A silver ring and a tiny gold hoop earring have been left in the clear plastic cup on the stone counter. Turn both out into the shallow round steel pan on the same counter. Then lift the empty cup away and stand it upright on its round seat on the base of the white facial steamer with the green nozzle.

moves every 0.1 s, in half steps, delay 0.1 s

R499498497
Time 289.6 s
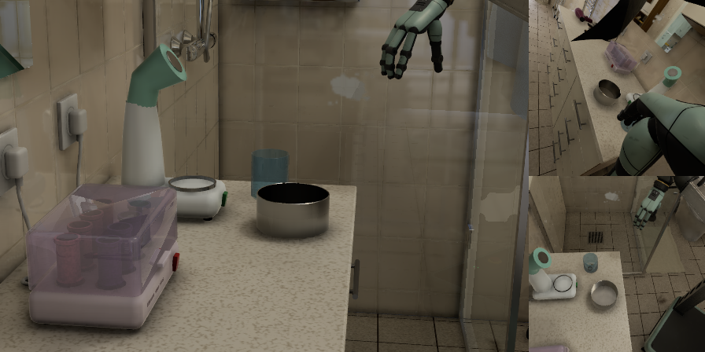C516 R569573670500600500422500438096t515488623i521606624m504606625r487607622e599528668

R490500502502502501500
R477506512503504503500
R456512527504510506500
R435516540502518510500
R418518545499528513500
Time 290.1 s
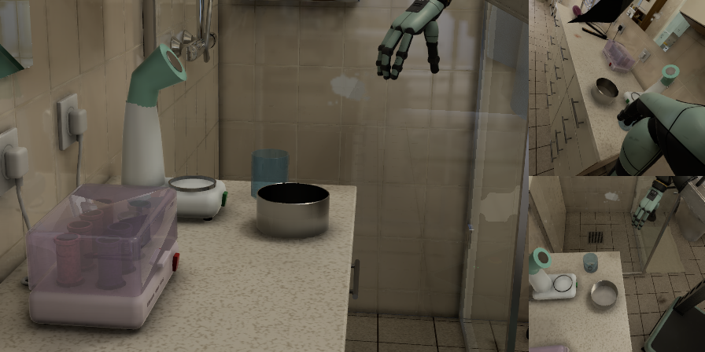C516 R566574673498600501420499440096t515488623i521606624m504606625r487607622e597530670

R406518547492536514500
R404516541486540513500
R408514537477542512500
R416514527473542508500
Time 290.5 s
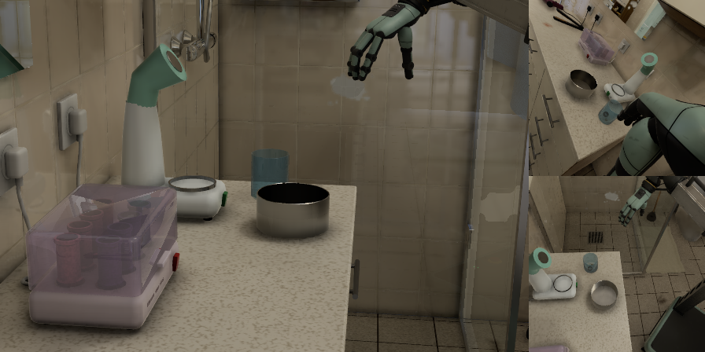C516 R551577680492600497411491456096t515488623i521606624m504606625r487607622e589534676

R425516518467540505500
R431516509464536502500
R435520505461534501500
R437524499459530500500
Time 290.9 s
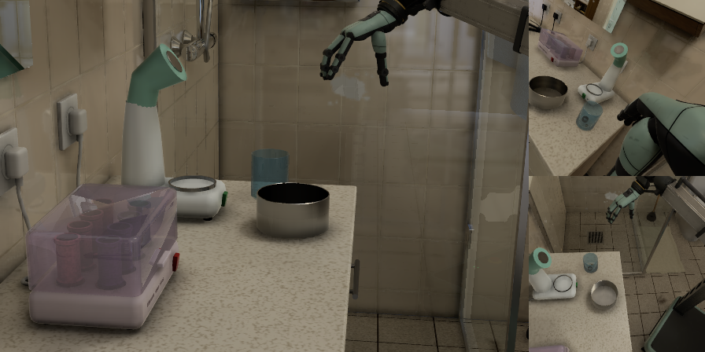C516 R540579682487598484404484476096t515488623i521606624m504606625r487607622e584539679

R441526496457528499500
R441532490455524498500
R443536486454520496500
R445542481451518497500
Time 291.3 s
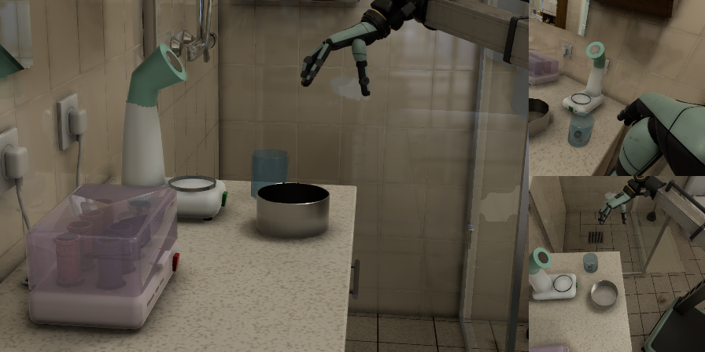C516 R531583682484592464402481495096t515488623i521606624m504606625r487607622e578546683

R449548478451518497500
R452550475453520497500
R455552474453522497500
R459550474455524498500
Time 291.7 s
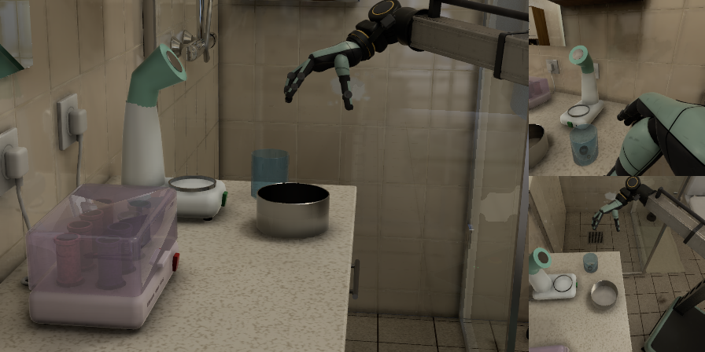C516 R522590678481580443402484510096t515488623i521606624m504606625r487607622e572557686

R462546477457528499500
R467542480459532500500
R470538483461534499500
R477534483466534498500
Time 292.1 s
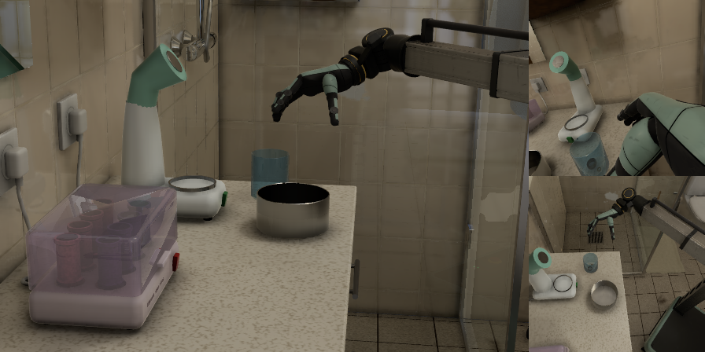C516 R516597674473565429404489527096t515488623i521606624m504606625r487607622e570569684

R482530486468530497500
R488524486475526498500
R492518488479520498500
R495512491487514499500
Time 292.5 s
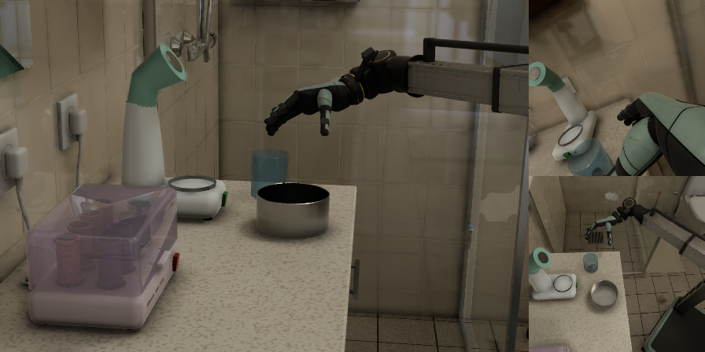C516 R512602672460550424411498545096t515488623i521606624m504606625r487607622e572579678

hold
hold
hold
hold
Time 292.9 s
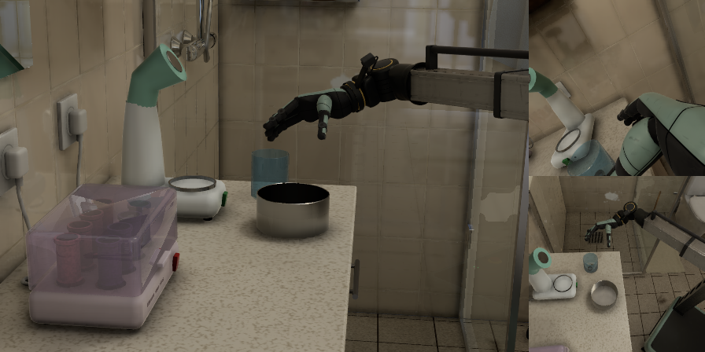C516 R512604671457547423413500549096t515488623i521606624m504606625r487607622e572581677

hold
hold
R498496495
hold
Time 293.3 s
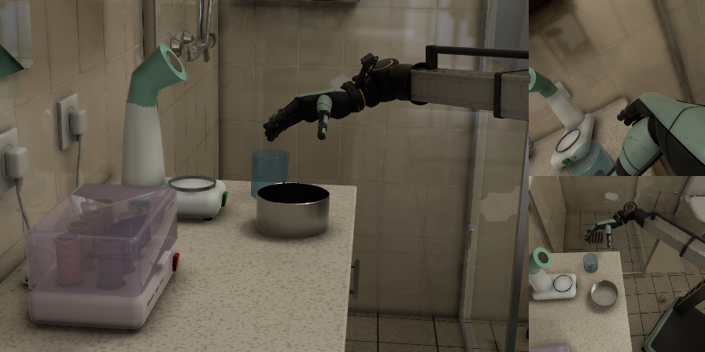C516 R512604671457547423413500549096t515488623i521606624m504606625r487607622e572580677

R498496495
hold
hold
R493506486t500502501i500498501m500498500r500498500
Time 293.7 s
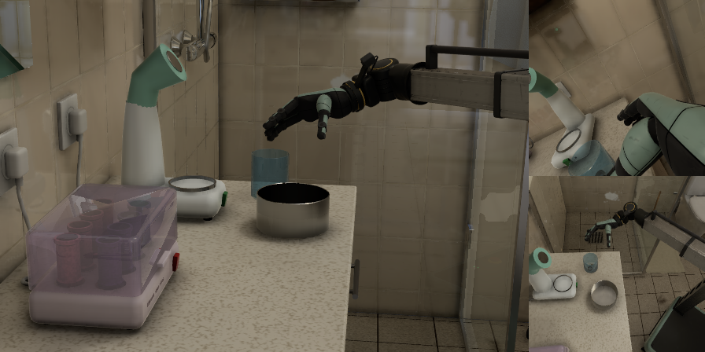C516 R511603671457547423413500549096t515488623i521606624m504606625r487607622e572580676

R486518477t500505501i500495501m500495500r500495500
R477530462t500504501m500495500r500495500
R470540452t500504501i500496500m500495500r500495500
R466544446t500505501i500498500m500499500
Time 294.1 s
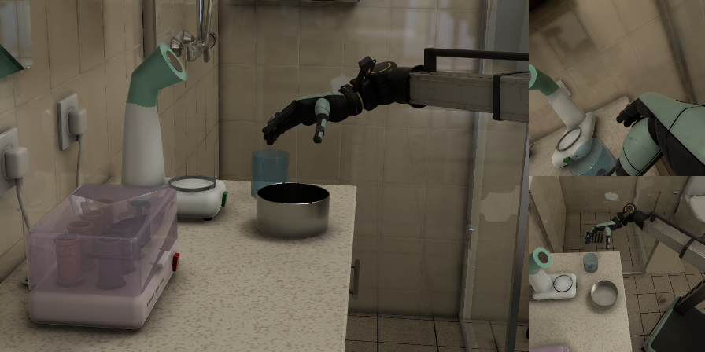C516 R509606667457547423413500549094t515492624i521601625m504602625r488602622e570584673

R464546441t500510502i500495501m500499500
R462544440500500500500t500501500i500499500
R465542439i500501500m500499500
R469538445m500499500
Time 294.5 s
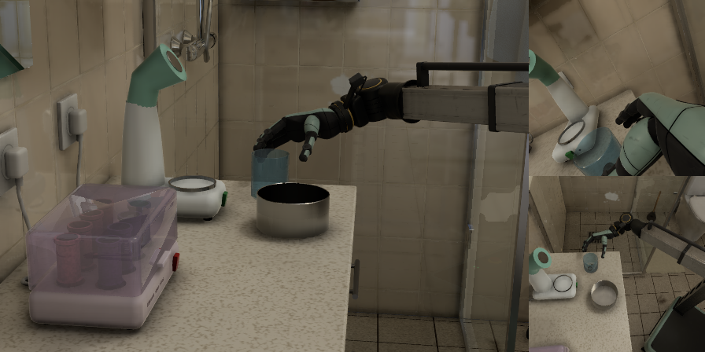C516 R504614659457547423413500549085t515498625i521597626m504600625r488599622e565590665

R473528451t500499499i500499500m500498500r500498500
R479520463t500503500i500495500m500495500r500495500
R485514474t500504500m500495500
R492508483t500505500i500496500m500495500r500495500
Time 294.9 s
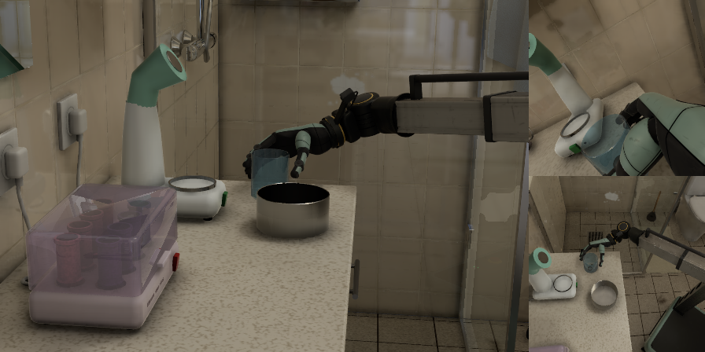C516 R500618652457547423413500549085t515497624i521596626m504598625r488597622e563593660

Ri500496500m500495500r500495500
Rt500504500i500496500m500495500r500495500
R499498497t500504500i500496500m500495500r500495500
Rt500504500i500496500m500495500r500495500
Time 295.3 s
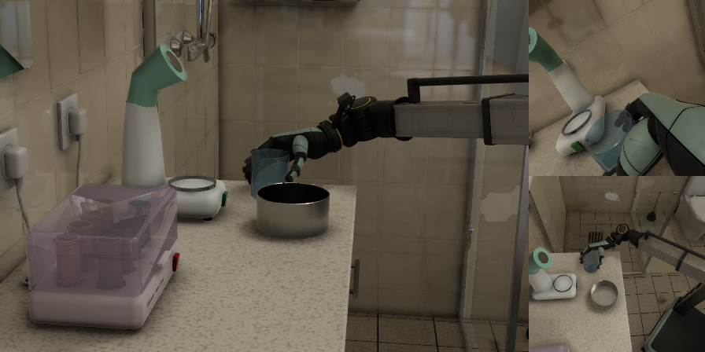C516 R499619650457547423413500549073t515503625i521590626m504590625r488590622e562594658

Rt500504500i500496500m500495500r500495500
Rt500504500i500496500m500495500r500495500
Rt500499500i500496500m500499500r500501500
Ri500496500r500501500
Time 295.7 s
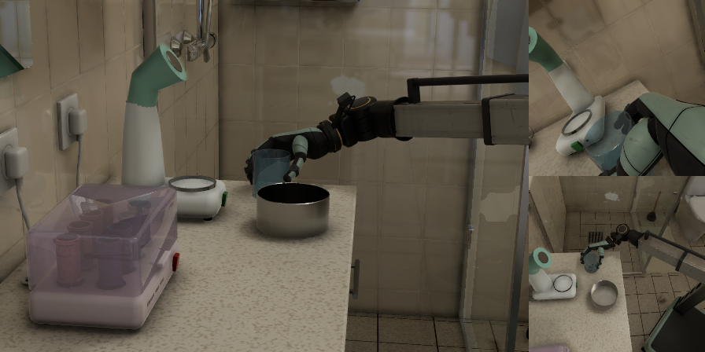C516 R499619650457547423413500549065t515505625i521585626m504586625r488586622e562594658

Ri500495500m500501500
Rt500501500i500501500m500499500
Rt500507500i500498500m500498500r500499500
Rt500513500i500495500m500496500
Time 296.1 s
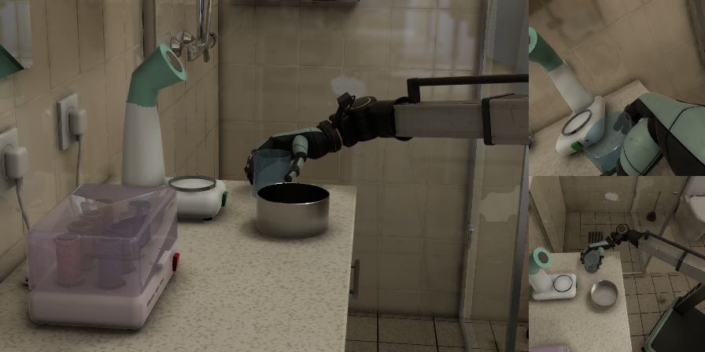C516 R499619650457547423413500549066t515504624i521584626m504586625r488587622e562594658

Rt501516499i500492499m500495499r500498500
Rt501514500
Rt500514499i500490499m500493499r500497500
hold
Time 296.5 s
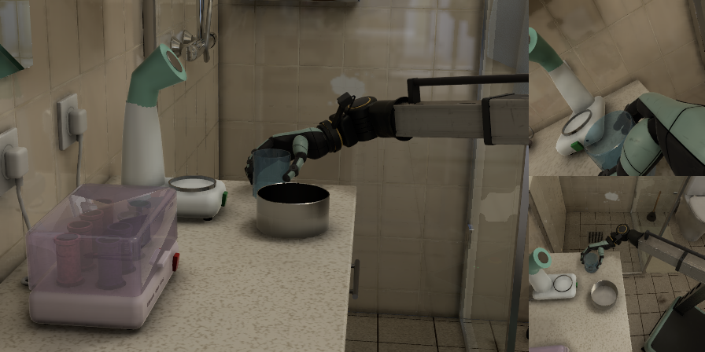C516 R499619650457547423413500549062t516507624i521583625m504585625r487587622e562594658

hold
R499480497
R502460494
R507432488504500495500
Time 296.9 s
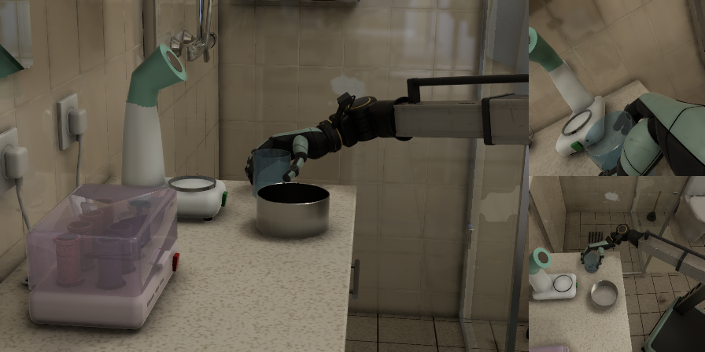C516 R499619650457547423413500549062t515507624i521582625m504584625r487586622e562594658

R516416478512500488500
R522414470524498480500
R525422463532496472500
R527436457538496468500
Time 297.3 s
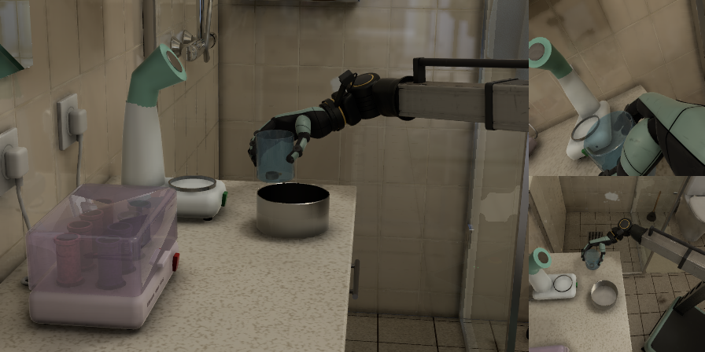C516 R501608648459553426413502549062t515507624i521582625m504584625r487586622e563581655

R529446454538496466500
R532456451539498465500
R533464449539496465500
R536472446541496465500
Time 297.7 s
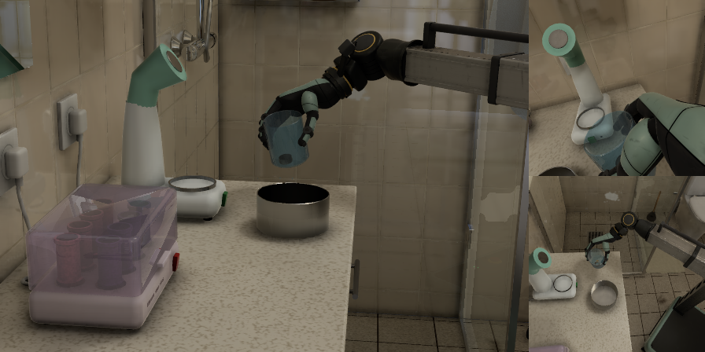C516 R507599641474575440413508548062t515507624i521582625m504584625r487586622e563560641

R536480446541496465500
R537488444541496465500
R535494443539496465500
R535500443539496465500
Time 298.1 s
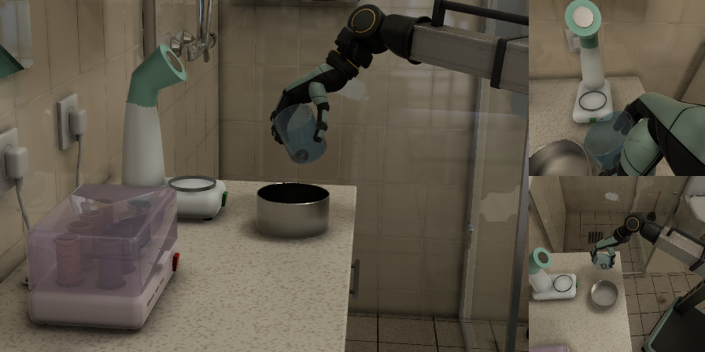C516 R513597635488589455414513549062t515507624i521582625m504584625r487586622e563553630

R534506445539496465500
R532508451538498468500
R527510457534498471500
R519510467527498477500
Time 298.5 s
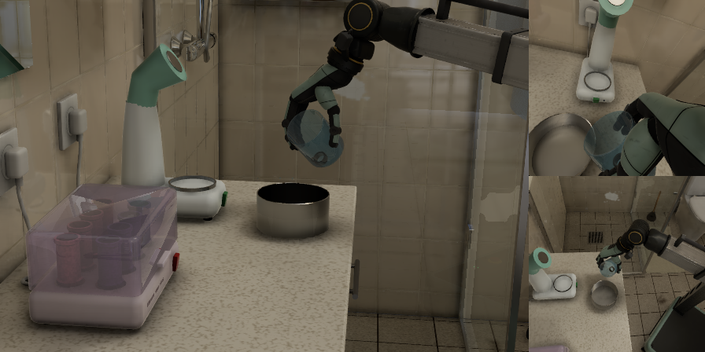C516 R519598627506597475416519551062t515507624i521582625m504584625r487586622e561548614

R513510475519498482500
R506506485511498490500
hold
hold
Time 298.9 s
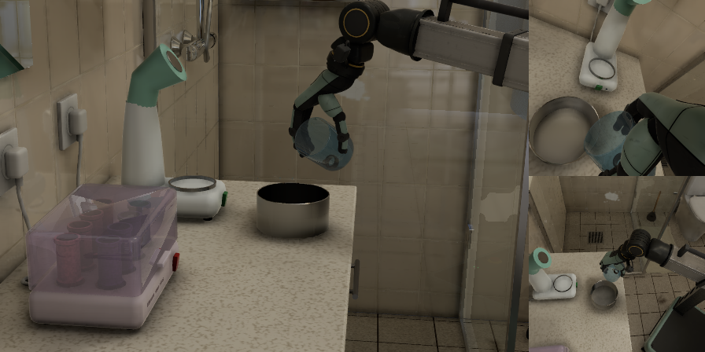C516 R522600623517598487418521553062t515507624i521582625m504584625r487586622e559548605

hold
hold
hold
hold
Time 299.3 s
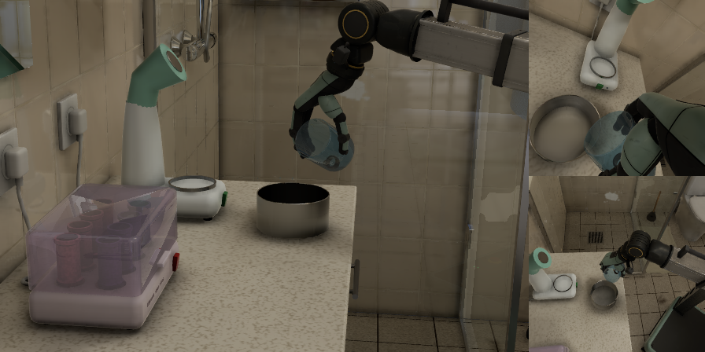C516 R522600623518598488418521553062t515507624i521582625m504584625r487586622e559548605

R501500498t501515500
hold
hold
R499498497507500494500
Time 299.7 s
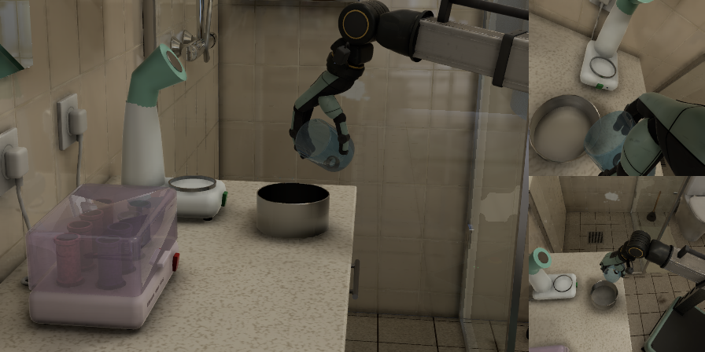C516 R522600623518598488418521553062t516507624i521582625m504584625r487586622e559549605

R495496496511500490500
R492498492519498482500
R490502489525498478500
R485510485532496472500
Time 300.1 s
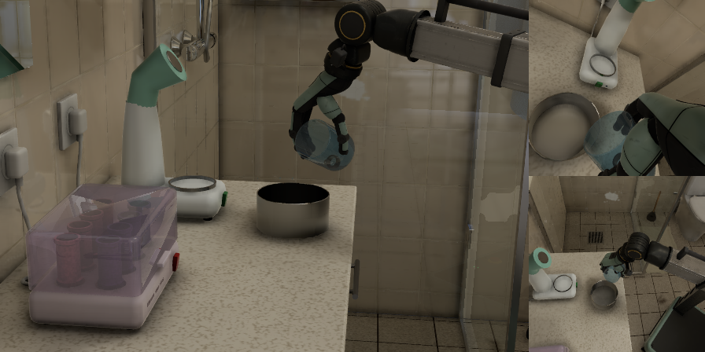C516 R522600623522597493419522554062t516507624i521582625m504584625r487586622e557548603

R482518481536496467500
R481522479539496465500
R480524476539496465500
R480522476541496465500
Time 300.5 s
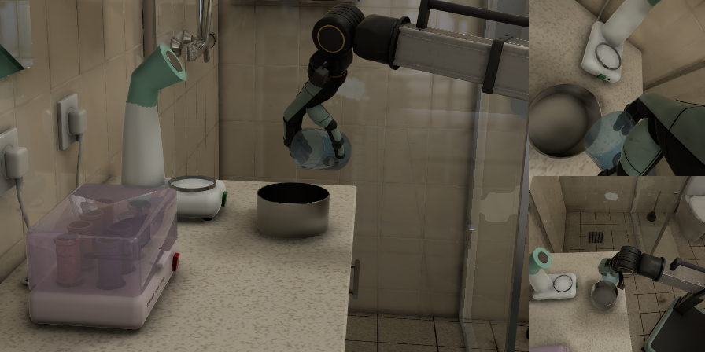C516 R520603621540591513422526557062t516507624i521582625m504584625r487586622e545552591

R480518476539496465500
R479512478542496464500
R479508478540496463500t499515499i499491499r501498500
R479506478540496463500
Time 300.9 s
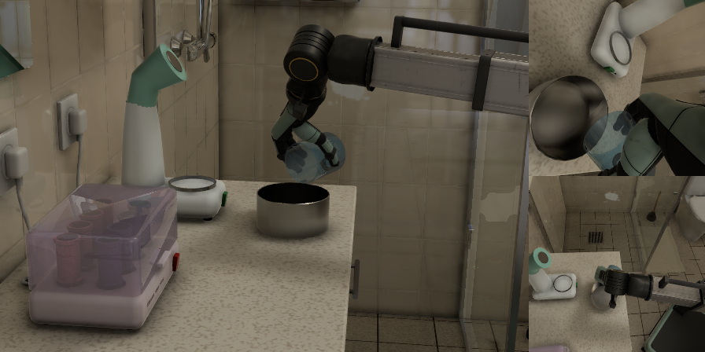C516 R518606619555577532426528561062t516507624i521582625m504584625r487586622e534559579

R480508476540496463500
R482508477540496463500
R482510477539496465500
R483508480536496467500
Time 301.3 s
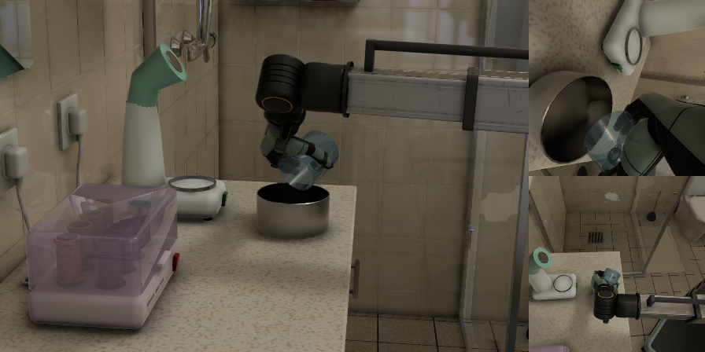C516 R516606616567558546430529565062t516507624i521582625m504584625r488586622e527566571

R486508481532496470500
R489504485525496476500
R492502488520498483500
hold
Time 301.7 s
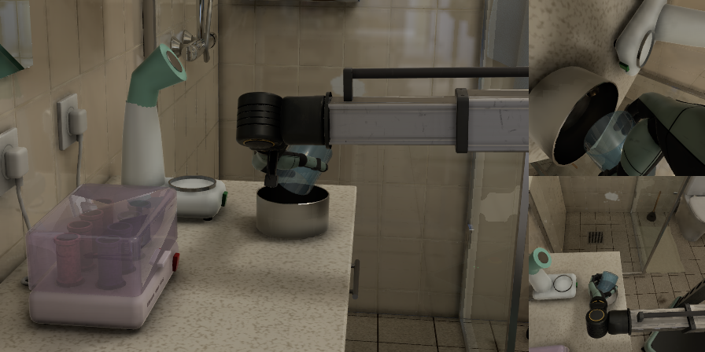C516 R514607614574537557433528569062t516507624i521582625m504584625r488586622e520575564

hold
R498496499499500502500
R499492502493502510500
R498486504488504519500
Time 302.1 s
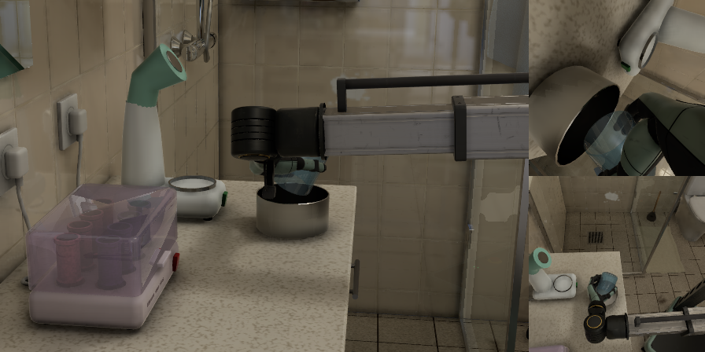C516 R513606613575532559434527570062t516507624i521582625m504584625r488586622e519577562

R498484506483506525500
R494480508480506533500
R493478510475508537500
R493476510474508541500
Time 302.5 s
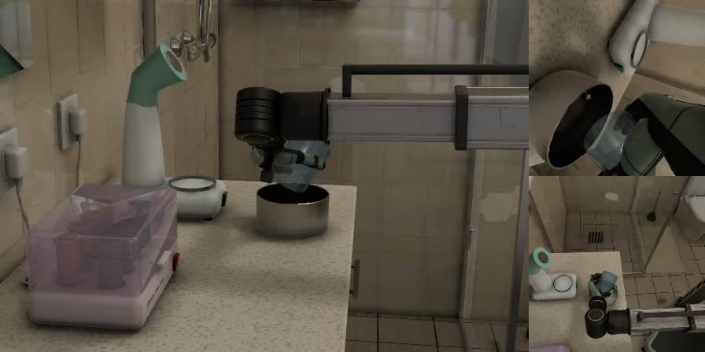C516 R512605614571547553432524570062t516507624i521582625m504584625r488586622e521569566

R493476512473508543500
R493478510473508543500
R493478512473510543500
R492480514473510543500
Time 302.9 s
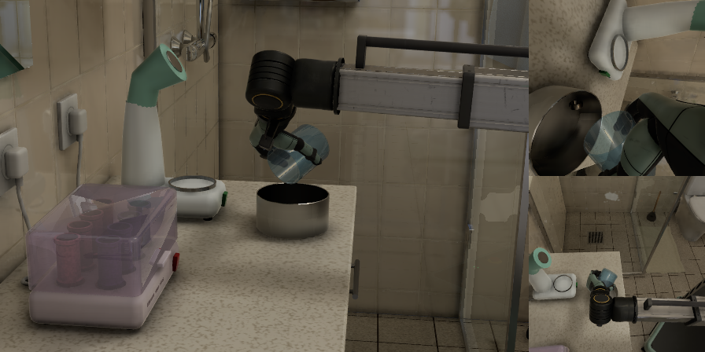C516 R511603615561566543431519569062t516507624i521582625m504584625r488586622e525562571

R492480514473510543500
R493484517473508543500
R493484517473508543500
R493486517473508543500
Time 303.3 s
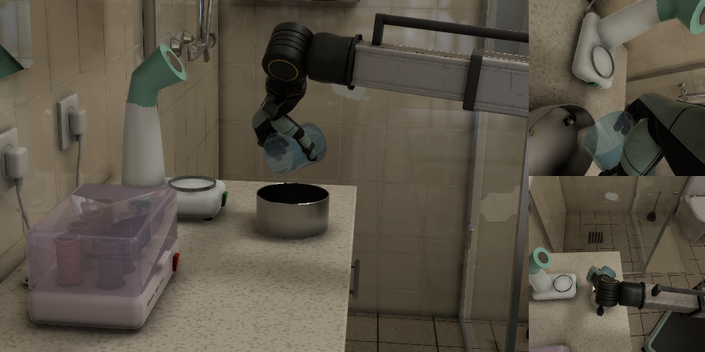C516 R509600617546584529431514571062t516507624i521582625m504584625r488586622e531554579

R491486516473510543500
R491488516476508540500
R492490514479508534500
R493494510484506528500
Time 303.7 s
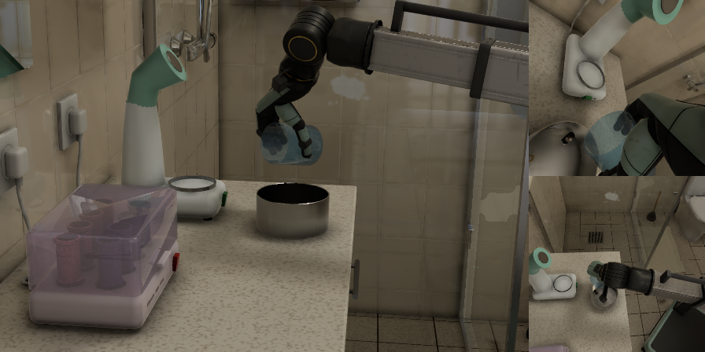C516 R507599619526596514431508572062t515507624i521582625m504584625r488586622e539550586

R494494508487504520500
hold
hold
hold
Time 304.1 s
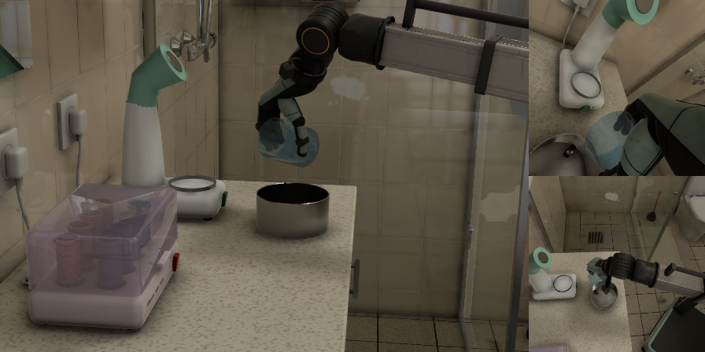C516 R506598621513599505432506573062t515507624i521582625m504584625r488586622e543550591

hold
R490496502496502505500
R479492508493504512500
R465488515487504520500
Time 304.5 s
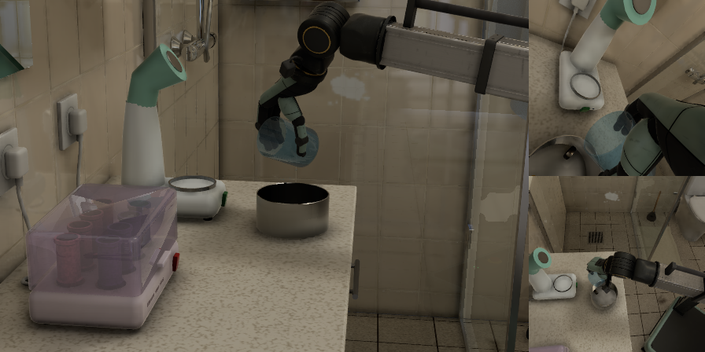C516 R505598621512599504433505574062t515507624i521582625m504584625r488586622e543549592

R453486519482506527500
R442484523479506534500
R434484526475508537500
R432486525474510541500
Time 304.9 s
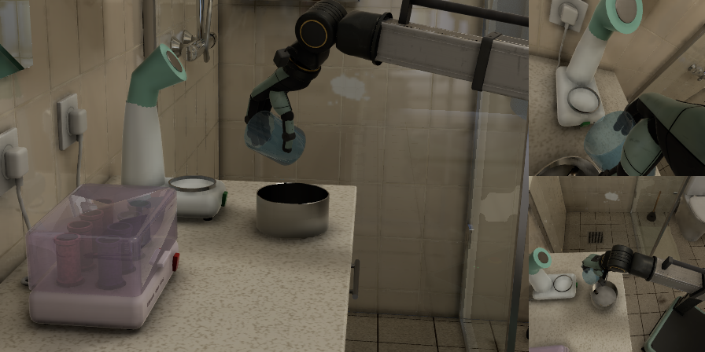C516 R499597623500600496434503575062t515507624i521582625m504584625r488586622e542549597

R431490523473510543500t499515500i500492500r499498500
R434494522472510545500
R437498519472510545500
R443502517472510545500
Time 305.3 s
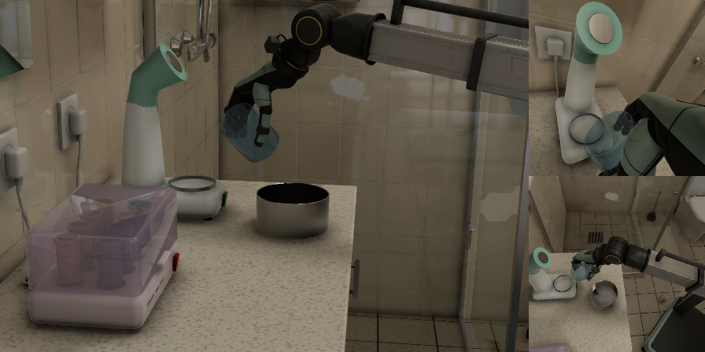C516 R486595627474595480438500578062t515506624i521582625m504584625r487586622e540552607

R445504516472510545500
R448508510472510545500
R450512509471510542500
R454516506471510542500
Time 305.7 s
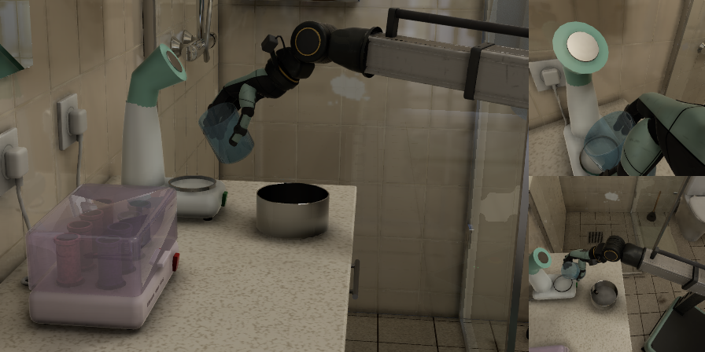C516 R476595629452582468442498582062t515506624i521582626m504584625r487586622e540559612

R457520503473510543500
R461522501475508539500
R468522499478508536500
R475518498481506529500
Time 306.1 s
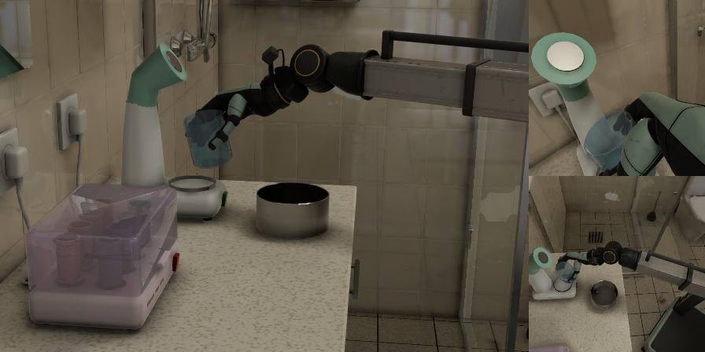C516 R468598629434563460447498585062t515506624i521582626m504584625r487586622e540570615

R482514497486506522500
R488510497489504515500
R490508498493502510500
R494504498495502507500
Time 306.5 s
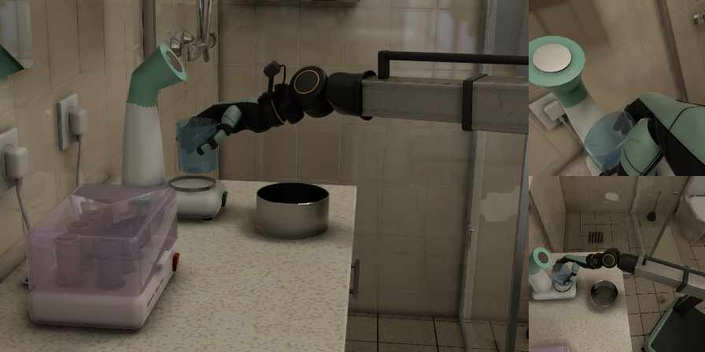C516 R465600629426552457449499586062t515506624i521582626m504584625r487586622e540576615

hold
hold
hold
R497504497
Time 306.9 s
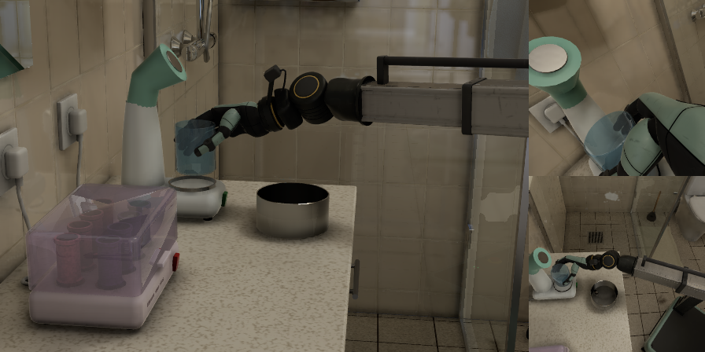C516 R465600629424549457450499587062t515506624i521582626m504584625r487586622e540577615

R494512493
R492520492503498499500
R491524492
R492522492
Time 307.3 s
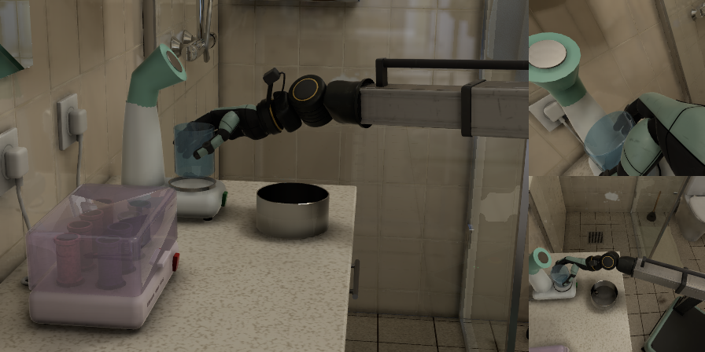C516 R464603628425550457450499586062t515506624i521582626m504584625r487586622e539579614

R495520496
R497516497
R499512497t501515499i500491499
hold
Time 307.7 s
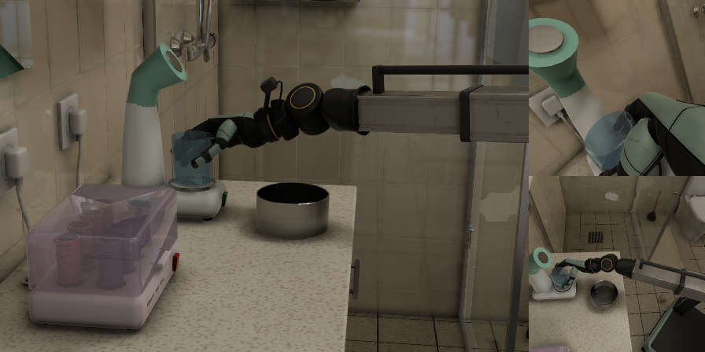C516 R463606628425550457449498586062t515506624i521582626m504584625r487586622e538581614

hold
hold
hold
Rt500508500i500496500m500497500r500499500
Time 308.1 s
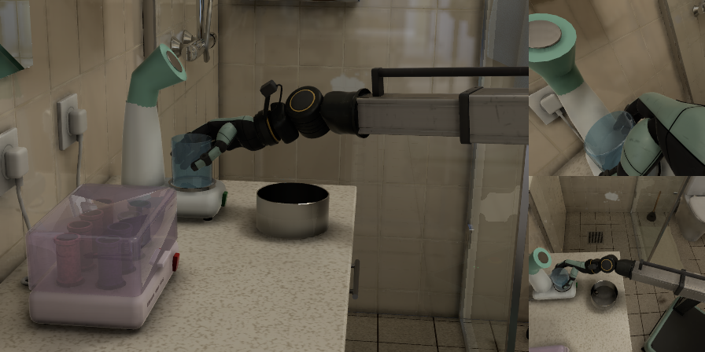C516 R463607628425550457449498586062t515507624i521582625m504584625r487586622e538582614

Rt500500501i500500501m500499500r500500501
Rt500499500i500501500m500501500r500501500
hold
Rt500500499i500501500m500501500r500502499
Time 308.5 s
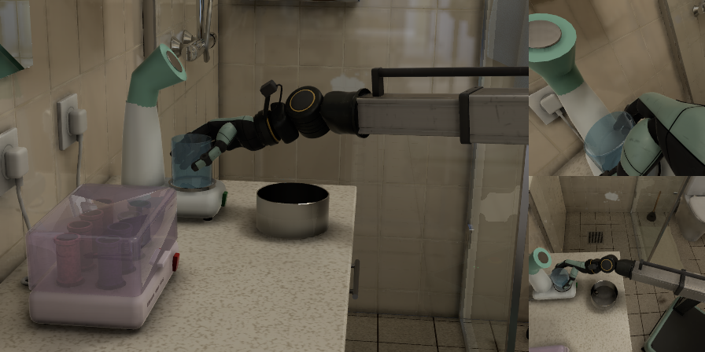C516 R463607628425550457449498586065t515504624i521583626m504585625r487587622e538582614

Ri500501500m500501500r500502500
Rt500495500i500505500m500505500r500505500
Rt500493501i500510500m500508500r500508500
Rt500491501i500512500m500510500r500510500
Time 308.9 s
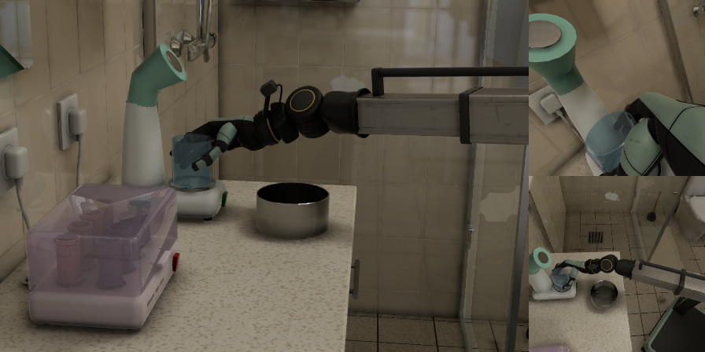C516 R463607628425550457449498586071t515502624i521587626m504589625r487591622e538582614

Ri500509500m500508500
Rt500498500r501503500
hold
R504496502t500497500i500504500m500504500r500504500
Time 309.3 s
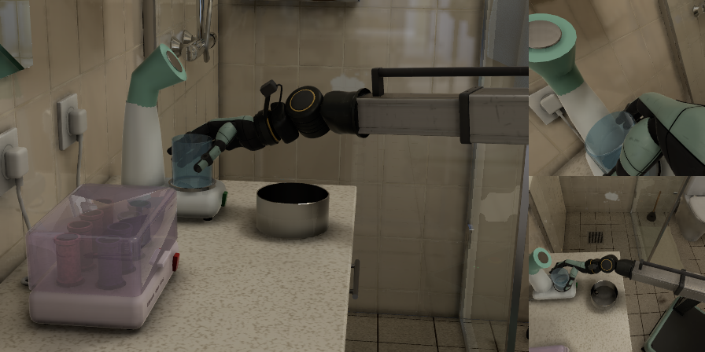C516 R463607628425550457449498586088t515495625i521598626m504598626r487599622e538582614

R511494505t500493499i500507499m500508500r500507500
R523488512i500506499r500507500
R536480518t500496499
R552468527
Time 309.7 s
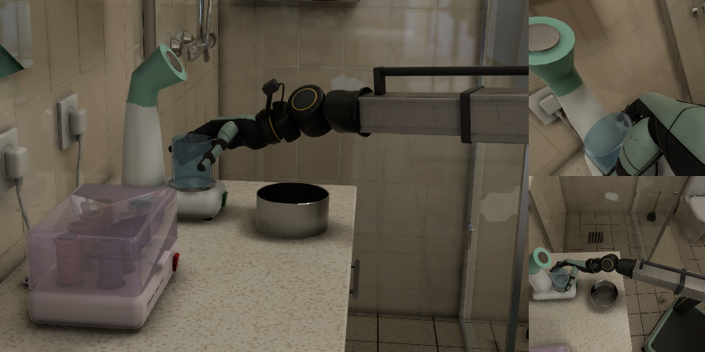C516 R465606629425550457449498586096t515489623i521605625m504605626r487606622e541581615

R568454534
R577440539
R580430541
R575428539
